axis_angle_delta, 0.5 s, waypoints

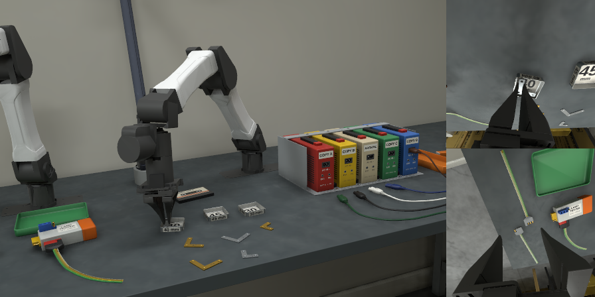R 288 -423 154, -2 4 -100, 3 100 4, 75. L 344 -34 19, 17 -5 -98, 35 94 1, 9. Camera 1259 -213 412, -91 32 -25, 34 94 -5

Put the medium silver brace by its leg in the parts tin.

left position: -0.1 0.2 -0.5; gripper: 2.4
